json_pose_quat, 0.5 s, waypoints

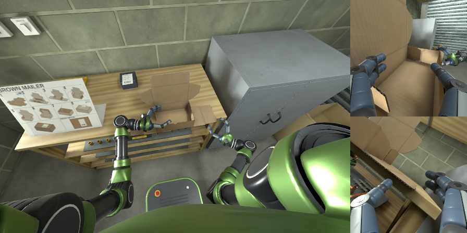R 446 -338 7, 85 41 34, 10 -74 66, 69, tips 0 -44 145, 12 43 147, -12 43 146. L 516 -15 90, 42 -91 -5, -91 -42 -8, 94, tips 0 56 145, 12 -55 147, -12 -56 147. Base. Head -10 57. Camera 99 -12 694, 54 -9 -84, -17 -99 0
{"right": {"position": [0.446, -0.338, 0.007], "rotation": [0.133, 0.469, 0.332, 0.808], "gripper": 0.069, "thumb": [0.000, -0.044, 0.145], "index": [0.012, 0.043, 0.147], "middle": [-0.012, 0.043, 0.146]}, "left": {"position": [0.516, -0.015, 0.090], "rotation": [0.348, 0.596, -0.413, 0.595], "gripper": 0.094, "thumb": [0.000, 0.056, 0.145], "index": [0.012, -0.055, 0.147], "middle": [-0.012, -0.056, 0.147]}, "base": [0.000, 0.000, 0.000], "head": [-0.171, 0.989]}

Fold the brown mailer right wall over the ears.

{"right": {"position": [0.465, -0.372, 0.003], "rotation": [0.094, 0.569, 0.188, 0.795], "middle": [-0.012, 0.043, 0.147]}, "left": {"position": [0.518, -0.016, 0.083], "rotation": [0.350, 0.587, -0.409, 0.605], "thumb": [0.000, 0.056, 0.146], "index": [0.012, -0.056, 0.146], "middle": [-0.012, -0.055, 0.147]}}
